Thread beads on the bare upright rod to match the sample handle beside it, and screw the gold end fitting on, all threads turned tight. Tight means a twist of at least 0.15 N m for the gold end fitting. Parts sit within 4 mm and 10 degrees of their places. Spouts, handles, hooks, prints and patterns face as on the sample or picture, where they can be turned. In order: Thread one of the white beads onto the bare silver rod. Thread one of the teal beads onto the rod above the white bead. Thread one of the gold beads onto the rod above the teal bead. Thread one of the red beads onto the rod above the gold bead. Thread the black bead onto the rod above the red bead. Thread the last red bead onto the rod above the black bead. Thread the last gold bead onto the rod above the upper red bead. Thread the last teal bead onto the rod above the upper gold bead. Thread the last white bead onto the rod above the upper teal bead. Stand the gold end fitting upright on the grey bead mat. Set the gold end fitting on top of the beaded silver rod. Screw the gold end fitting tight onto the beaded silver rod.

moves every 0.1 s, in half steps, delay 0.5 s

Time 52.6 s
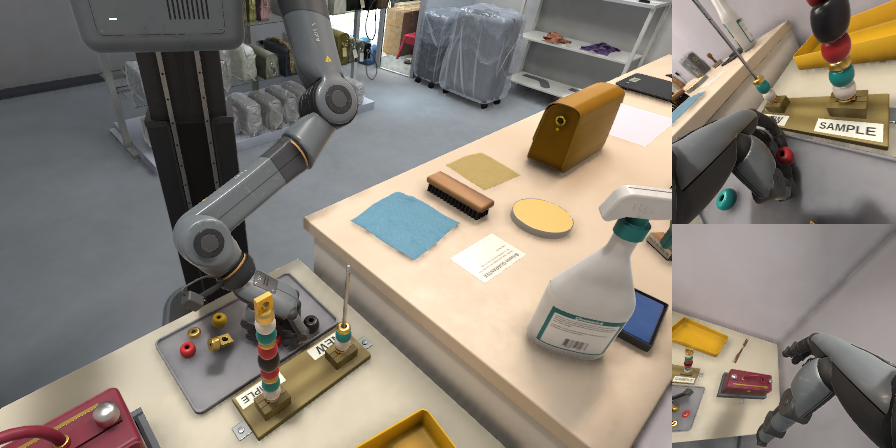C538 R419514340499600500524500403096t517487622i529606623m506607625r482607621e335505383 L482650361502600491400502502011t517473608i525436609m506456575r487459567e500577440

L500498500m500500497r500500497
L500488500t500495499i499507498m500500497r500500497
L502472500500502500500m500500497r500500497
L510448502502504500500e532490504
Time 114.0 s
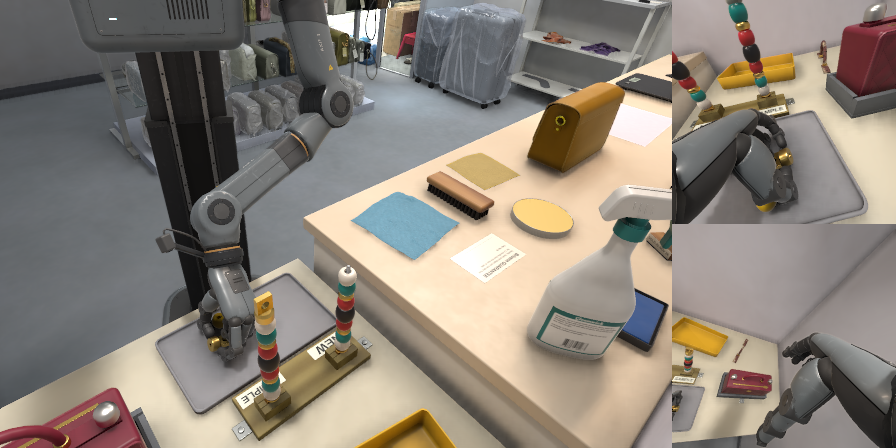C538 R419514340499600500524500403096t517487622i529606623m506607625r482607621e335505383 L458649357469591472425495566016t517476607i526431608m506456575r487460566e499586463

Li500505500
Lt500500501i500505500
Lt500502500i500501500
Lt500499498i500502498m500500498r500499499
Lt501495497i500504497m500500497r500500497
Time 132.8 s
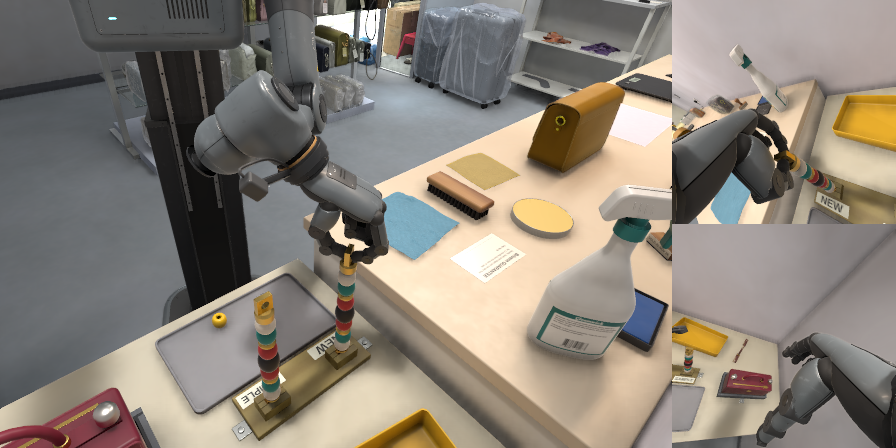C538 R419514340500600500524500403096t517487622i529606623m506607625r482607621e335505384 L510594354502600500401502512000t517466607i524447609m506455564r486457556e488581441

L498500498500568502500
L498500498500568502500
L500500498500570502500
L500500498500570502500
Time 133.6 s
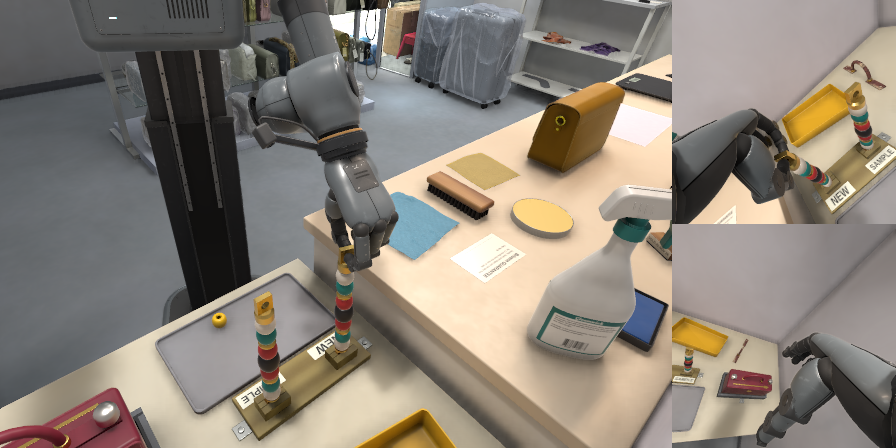C538 R419514340500600500524500403096t517487622i529606623m506607625r482607621e335505384 L510594353501600501458499591000t517466607i524447609m506455564r486457556e506582458

L500500500500522502500
L500500500500522500500
L500500500500526500500
L500502500500542500500
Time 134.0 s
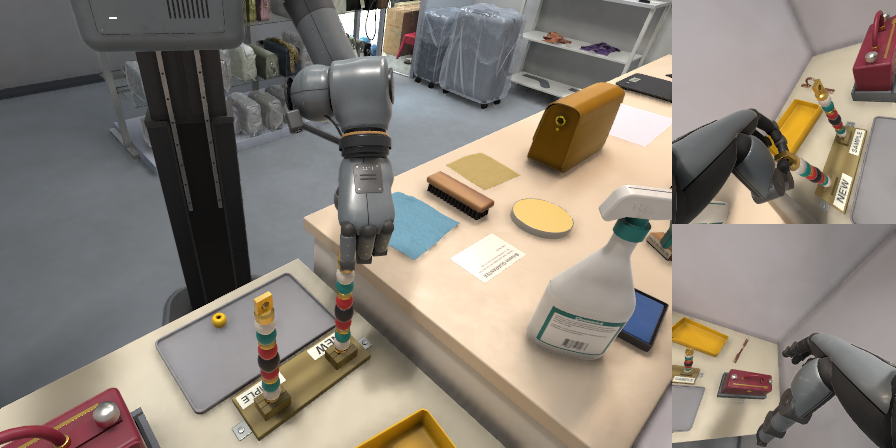C538 R419514340499600500524500403096t517487622i529606623m506607625r482607621e335505384 L510594353501600500498500600000t517466607i524447609m506455564r486457556e512579460

L500502500502560500500
L498502500502568502500
L498502498500570502500
L498502500500570500500
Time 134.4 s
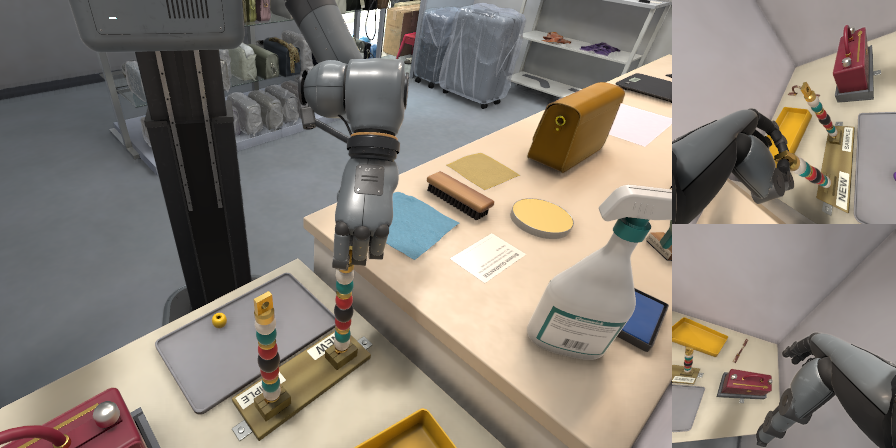C538 R419514340499600500524500403096t517487622i529606623m506607625r482607621e335505384 L510594353501600500514500599000t517466607i524447609m506455564r486457556e515577460

L500500502500566500500
L498500502502552502500
L498502500502536500500
L500502500500518500500
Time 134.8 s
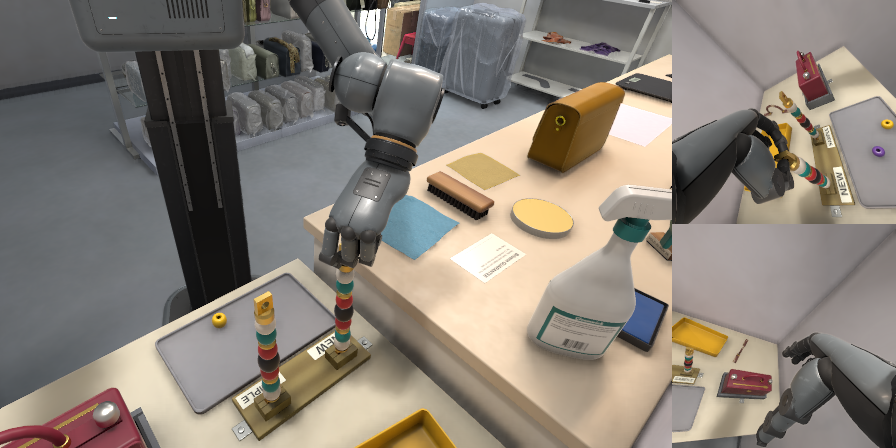C538 R419514340500600500524500403096t517487622i529606623m506607625r482607621e335505384 L509595353500600500559500581000t517466607i524447609m506455564r486457556e522571456

hold
hold
hold
hold
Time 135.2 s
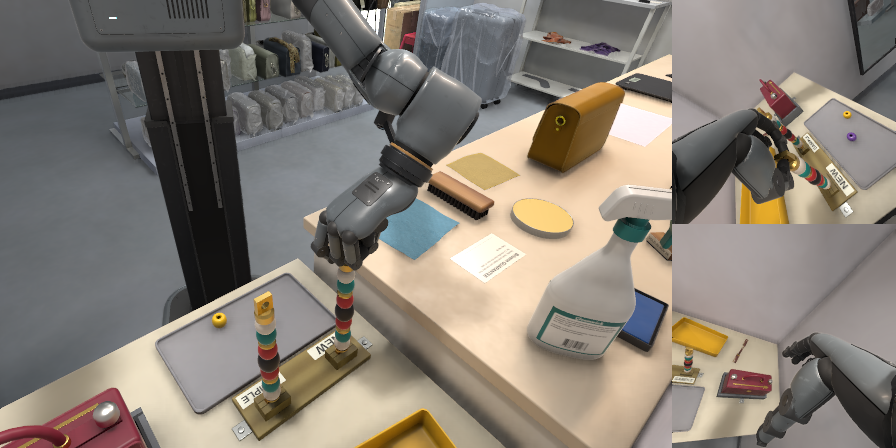C538 R419514340499600500524500403096t517487622i529606623m506607625r482607621e335505384 L509595353500600501585499552000t517466607i524447608m506455564r486457556e525565448

Lt501495498i500504498
Lt500498499i500501499
Lt500501500i500499500
Lt500502500i500499500
L500500500t500502500i500498500
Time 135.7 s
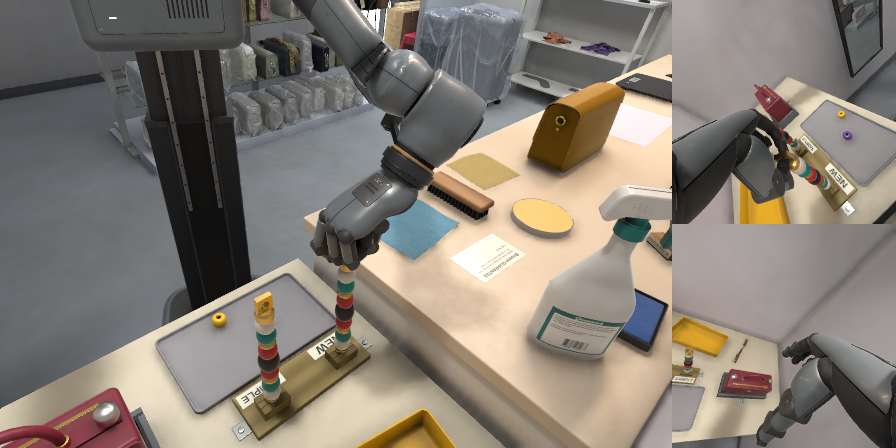C538 R419514340499600500524500403096t517487622i529606623m506607625r482607621e335505384 L509595353500600500586500550000t517466607i525446609m506455564r486457556e525565448

Lt500503500i500498500
Lt500505500i501493500m500500502r500501502
Lt500510500i501488500m500501505r500501505
Lt500507500i501489500m500502507r500501505
Lt500503500m500501507r500501505
Lm500500506r500501505
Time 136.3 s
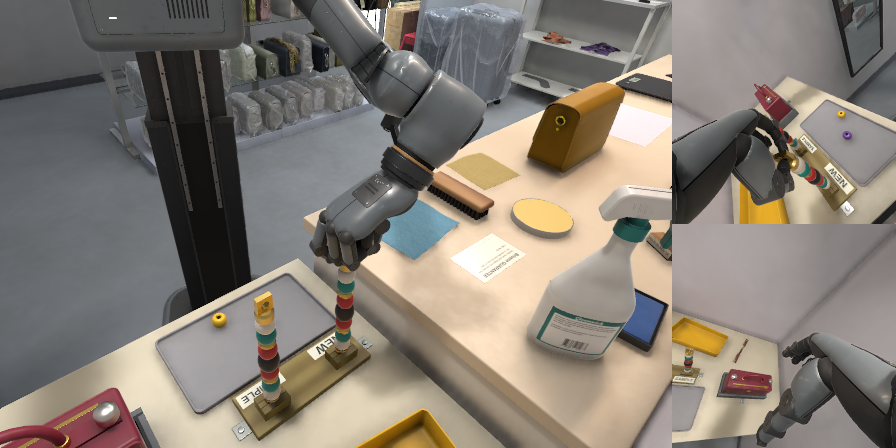C538 R419514340499600500524500403096t517487622i529606623m506607625r482607621e335505384 L509595353500600500586500550002t517468607i525444609m506455564r486457556e525565448

Lr500501504
Lr500501503
L500498500500498500500m500500502
L500496500500494500500
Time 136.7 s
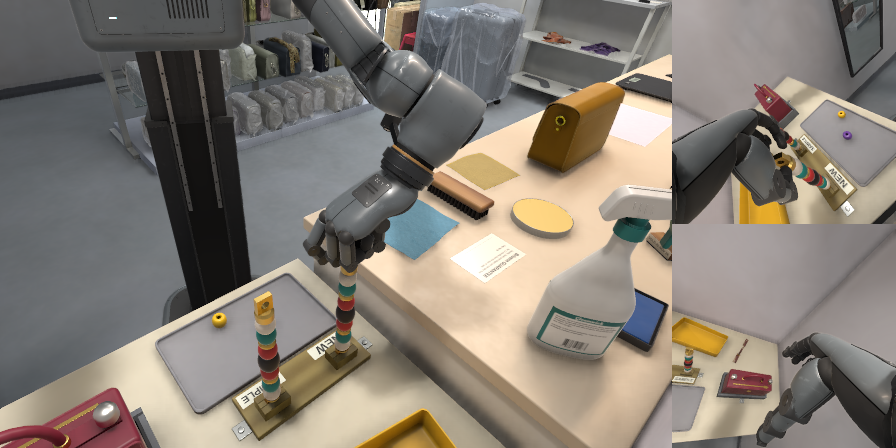C538 R419514340499600500524500403096t517487622i529606623m506607625r482607621e335505384 L509595353500600500586500550015t517476607i526432609m506457571r487458562e525565448

L502488500500486500500
L502480500500480500500
L502474498500474500500
L504472499500470500500
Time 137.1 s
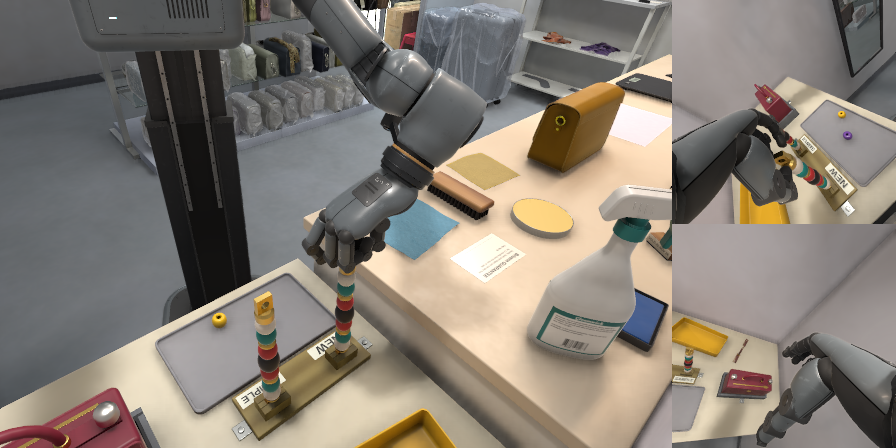C538 R419514340499600500524500403096t517487622i529606623m506607625r482607621e335505384 L509594353500600500586500551015t517476607i526432609m506456574r487460566e525565448

L504474501500472500500
L502478500500478500500
L502486500500484500500
L502492500500490500500
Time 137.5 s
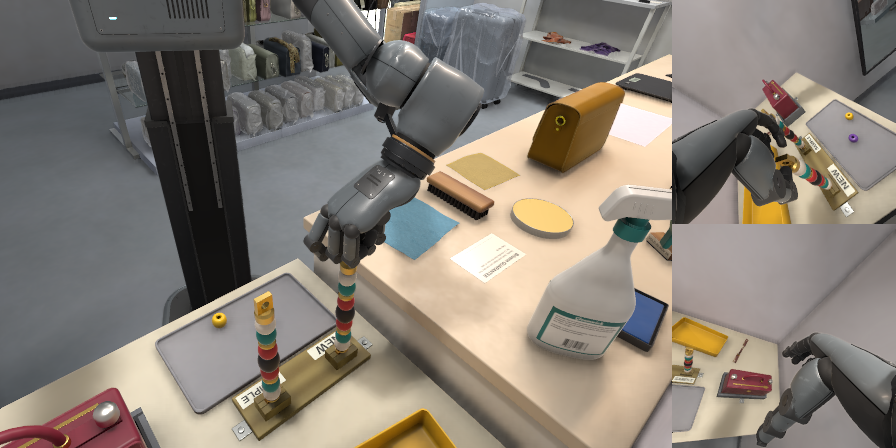C538 R419514340499600500524500403096t517487622i529606623m506607625r482607621e335505384 L510590353500600500578500563015t517476607i526432609m506457575r487460566e525566450

L500496500
hold
hold
Lt500500501i500499502
